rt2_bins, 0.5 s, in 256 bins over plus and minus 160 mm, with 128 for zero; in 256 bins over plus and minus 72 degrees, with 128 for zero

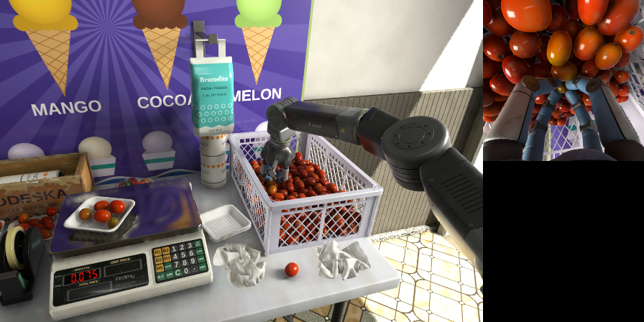R 759 23 55, 29 -6 -96, 93 26 27, 14, tips 0 -15 147, 13 2 146, 1 15 146, -16 1 147. Camera -52 366 581, 85 -24 -47, -27 -96 1

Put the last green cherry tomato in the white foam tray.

0 129 127 142 128 128 128 255 128 128 128 128 128 128 128 128 128 128 128 128
